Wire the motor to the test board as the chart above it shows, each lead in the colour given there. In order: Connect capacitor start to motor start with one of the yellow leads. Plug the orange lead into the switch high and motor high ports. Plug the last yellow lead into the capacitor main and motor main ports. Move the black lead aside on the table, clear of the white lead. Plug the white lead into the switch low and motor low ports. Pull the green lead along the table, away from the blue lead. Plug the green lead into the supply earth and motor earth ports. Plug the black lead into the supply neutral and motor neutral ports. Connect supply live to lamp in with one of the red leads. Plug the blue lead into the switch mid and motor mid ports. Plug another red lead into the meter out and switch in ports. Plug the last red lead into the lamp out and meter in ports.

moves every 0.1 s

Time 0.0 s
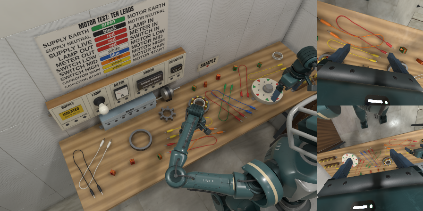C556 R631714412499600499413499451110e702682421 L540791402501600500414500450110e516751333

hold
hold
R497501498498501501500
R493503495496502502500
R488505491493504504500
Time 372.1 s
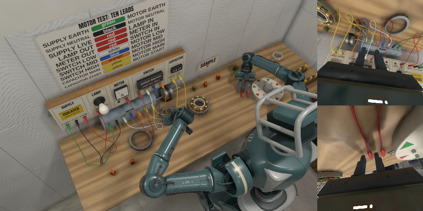C556 R629819494491582443599500486026e678758466 L510764413472582550413500451026e493729319

R499504496
R499504496
R499504496
R500503496
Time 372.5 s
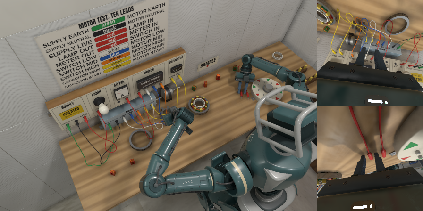C556 R629821492491582443599501486026e679759466 L510764413472582550413500451026e493729319

R500503496
R500504496
R499504496
R500500500
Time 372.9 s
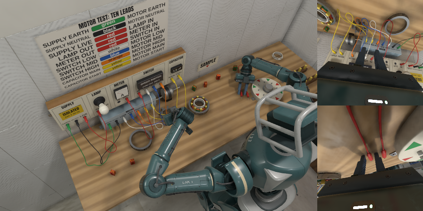C556 R629822491491582444599501486026e681759466 L510764413472582550413500451026e493729319

hold
hold
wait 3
R500500500500500500474
hold
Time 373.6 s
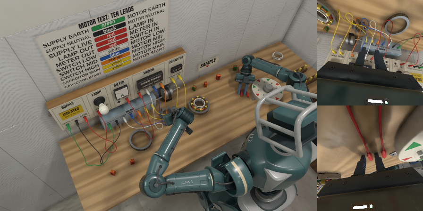C556 R629821491491582443599501486023e680759466 L510764413472582550413500451026e493729319

hold
hold
hold
hold
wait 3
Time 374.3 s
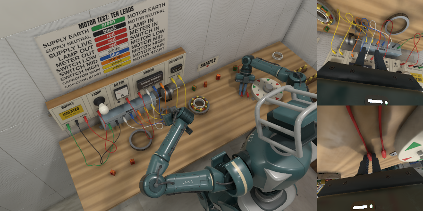C556 R629821491491582443599500486011e680759466 L510764413472582550413500451026e493729319

R500492500
R500481500
R500466501500502500500
R500455502499504500500
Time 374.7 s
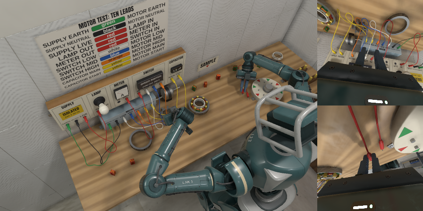C556 R629811491490582444599501484011e682756466 L510764413472582550413500451026e493729319

R499449504498510500500
R498449507497517500500e511479498
R499452509497522500500
R499457510497524501500
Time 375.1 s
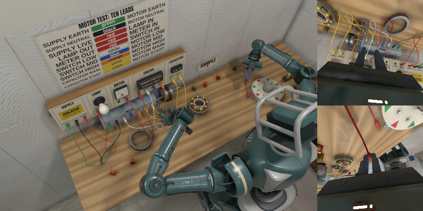C556 R628790495475580445591500458011e687748465 L510764413472582550413500451026e493730319

R498461511497524502500
R498463511498524502500
R498464511498524501500
R498464511498524502500
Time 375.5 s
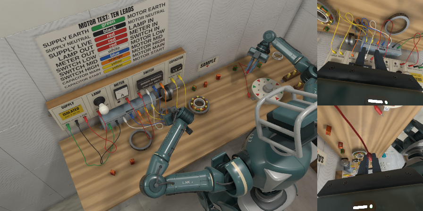C556 R627774499455577455570500429011e693744463 L510764413472582550413500451026e493729319

R498464511498524503500e516487493
R499463509498524503500
R500462507498523504500
R500462506498523504500
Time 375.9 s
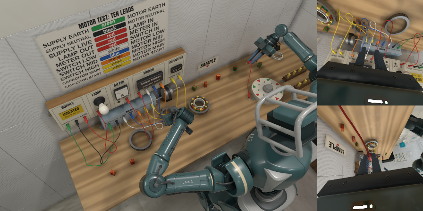C556 R627757503438573472542500409011e701739460 L510764413472582550413500451026e493729319

R500461505498524505500
R500460504498524506500
R501459502499523506500
R501458501500523506500e517490487
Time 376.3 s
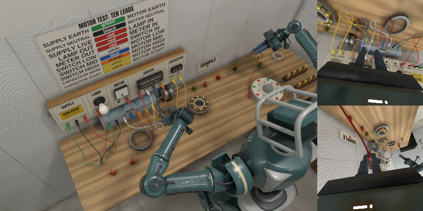C556 R627740505426567494508500400011e708737455 L510764413472582550413500451026e493729319

R501458499500523507500
R502457498500523507500
R503457498501523507500
R503456497502523507500
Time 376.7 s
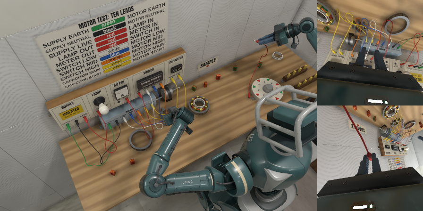C556 R629721504422559521474500404011e714733450 L510764413472582550413500451026e493729319

R504455496503523508500
R505453496504523507500e504485492
R505451497504523507500
R505449497504523506500
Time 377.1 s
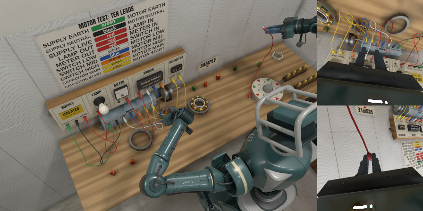C556 R631700502428549550443500418011e716727447 L510764413472582550413500451026e493729319

R505447497504520506500
R504446497504517505500
R503446499503512503500
R501446500502506501500e476465498
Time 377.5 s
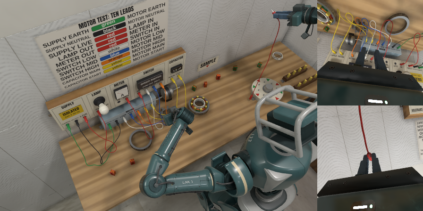C556 R632677501438543566427499432011e709716448 L510764413472582550413500451026e493729319

R500454500
R500465499
R500480500
hold
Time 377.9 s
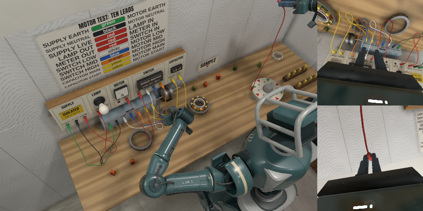C556 R632664501438543566427500432011e701706446 L510764413472582550413500451026e493729319

hold
hold
hold
R500500500
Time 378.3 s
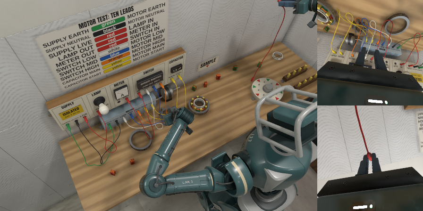C556 R632665501438542567427500432011e701706446 L510764413472582550413500451026e493729319

hold
hold
hold
hold
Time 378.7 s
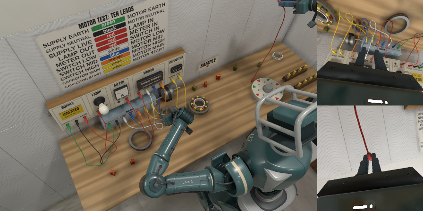C556 R632665501438542566427500432011e701706446 L510764413472582550413500451026e493729319

hold
R498500500500501500500
R495500500500503500500
R491500499500504500500
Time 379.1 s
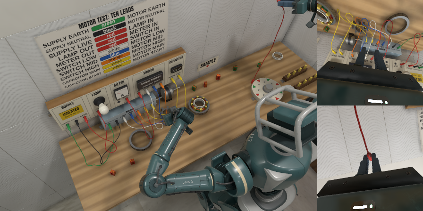C556 R631665501440542568425500434011e700705446 L510764413472582550413500451026e493729319

R488500499500504500500
R486500499500505500500
R484500499500507500500
R480499498501508500500
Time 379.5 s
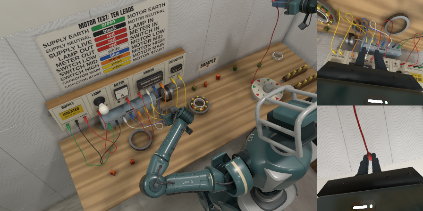C556 R625665501447542573419500441011e696703446 L510764413472582550413500451026e493729319

R478500498501509500500
R477500498500510500500
R477500499500510500500e480485495
R477499498500509500500
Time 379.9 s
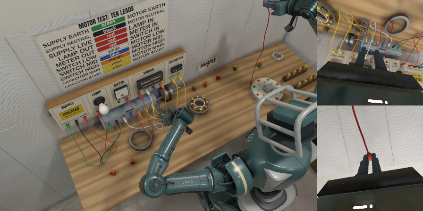C556 R615665500458542580412500453011e689697445 L510764413472582550413500451026e493729319

R477499498500509500500
R477500498501509500500
R477500498501509500500
R479500498500509500500
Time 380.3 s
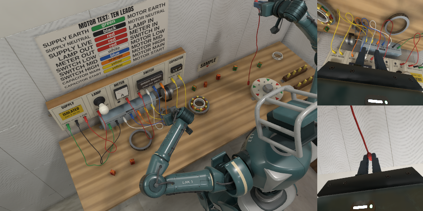C556 R605664499469542585406500465011e678692444 L510764413472582550413500451026e493729319

R482500498500507500500
R485500498500506500500
R488500499500505500500
R491500499500504500500
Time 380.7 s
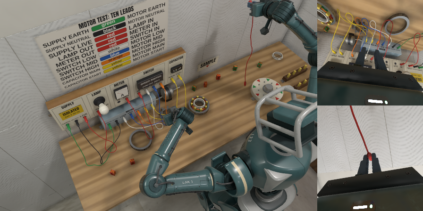C556 R598665498476543587404500474011e669689442 L510764413472582550413500451026e493729319

R494502499
R497511499500501500500
R499524497e513506506
R501539494e521511510
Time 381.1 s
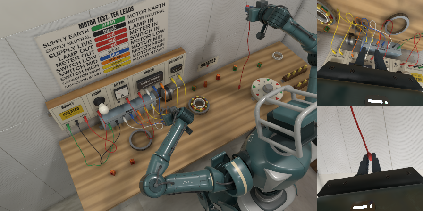C556 R597671497478542588403500475011e670690443 L510764413472582550413500451026e493729319

R501549490499500500500e522514513
R500553484497500500500e518514511
R500551477495500499500e513511508
R499549471493500498500e508509506
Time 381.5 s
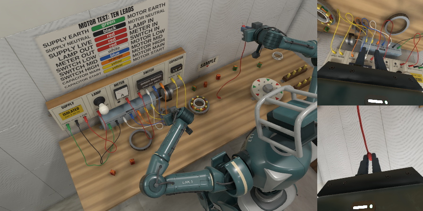C556 R597693489478546586403500475011e678696447 L510764413472582550413500451026e493729319

R499546467493500498500e504506504
R499547466493500498500e501505504
R499547467492500498500e498505505
R500547468491500498500e496505505
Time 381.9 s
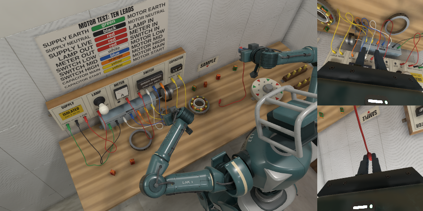C556 R597713474479555581403500475011e679699449 L510764413472582550413500451026e493729319

R500548470491500498500e493505505
R499550471491500498500
R499551473491500497500
R501552478491500497500
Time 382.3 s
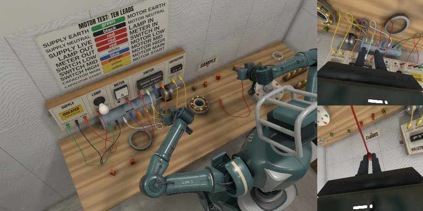C556 R596735462482566573403500475011e676702452 L510764413472582550413500451026e493729319

R504553484491500498500e495514510
R511552496491500498500e506519511
R517550508492500498500e517525513
R522545519493500499500e527529511
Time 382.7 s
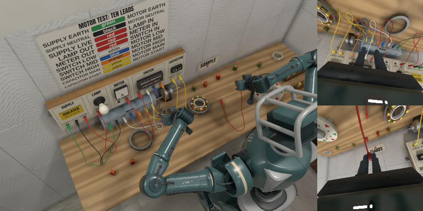C556 R602757462484575565403500475011e677710457 L510764413472582550413500451026e493729319

R525540526494500499500
R526535531495500499500
R527533534497500499500
R527531536497500499500
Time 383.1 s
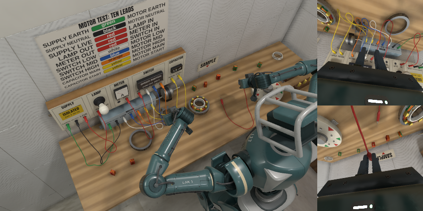C556 R613773476485579560403500475011e693723459 L510764413472582550413500451026e493729319

R527530536497500499500
R527530536497500500500e529522490
R526529535497500500500e526517489
R521523529
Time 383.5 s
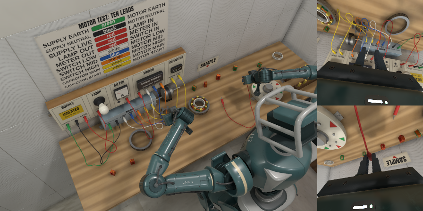C556 R624785492486581556403500475011e706733456 L510764413472582550413500451026e493729319

R515517521499500499500
R508508510
R502502503
R500500500
hold
